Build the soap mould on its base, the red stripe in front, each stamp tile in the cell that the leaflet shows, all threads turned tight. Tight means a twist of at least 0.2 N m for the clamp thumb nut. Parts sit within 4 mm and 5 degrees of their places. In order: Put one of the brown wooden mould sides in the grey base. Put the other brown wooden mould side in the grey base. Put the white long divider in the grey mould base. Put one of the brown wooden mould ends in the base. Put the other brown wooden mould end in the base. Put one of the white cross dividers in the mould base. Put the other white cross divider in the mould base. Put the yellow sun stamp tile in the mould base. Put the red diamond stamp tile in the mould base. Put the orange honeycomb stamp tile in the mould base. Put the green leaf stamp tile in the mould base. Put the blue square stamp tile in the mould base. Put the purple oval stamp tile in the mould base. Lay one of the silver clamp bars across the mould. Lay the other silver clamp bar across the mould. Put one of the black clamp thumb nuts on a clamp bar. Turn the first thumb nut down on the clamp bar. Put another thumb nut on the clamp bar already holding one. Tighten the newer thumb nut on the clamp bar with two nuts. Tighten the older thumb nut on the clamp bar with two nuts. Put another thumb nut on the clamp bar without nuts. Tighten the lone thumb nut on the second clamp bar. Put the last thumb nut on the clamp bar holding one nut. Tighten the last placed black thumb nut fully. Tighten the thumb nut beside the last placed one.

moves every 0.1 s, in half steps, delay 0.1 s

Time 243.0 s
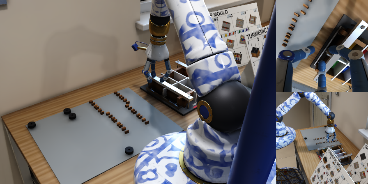C533 R516636490497600498576503565036t500474646i523513646m478513646e519526425

R393500458t500500501i500500501m499500501
R393500458500500500500t500503499i497498499m503498499
R393500458t500499501i501501501m499501501
R393500458
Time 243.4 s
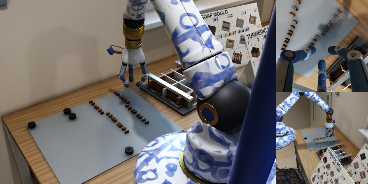C533 R494636481498600499576503565031t500476646i521512646m479512646e509525418

R393500458500500498500
R393500458
R391500459
R393498458
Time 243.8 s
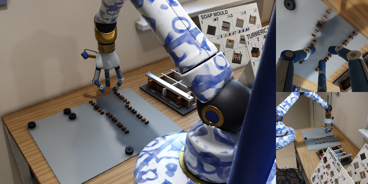C533 R471636472499600499576502565033t500475647i521513647m479512647e499528411

R393500458
R393502458502498500500
R393504458
R393510458
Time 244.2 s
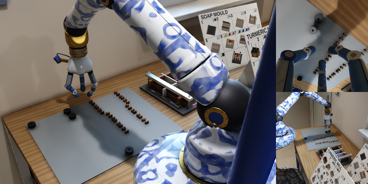C533 R449636463500600499576501565033t500475647i521513647m479513647e489533406

R396518460
R398526460500500500500
R400534460
R408540463
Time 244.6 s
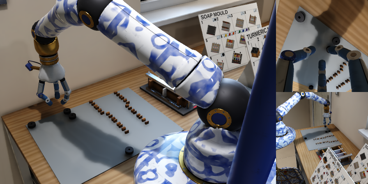C533 R427639455500600499575500566033t500475647i521513647m479513647e479545402

R418544468
R435538476
R452528483
R473516491
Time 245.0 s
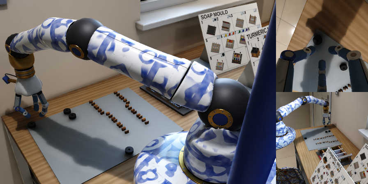C533 R411647448501600499575500566033t500475647i521513647m479513647e472562402

hold
hold
hold
hold
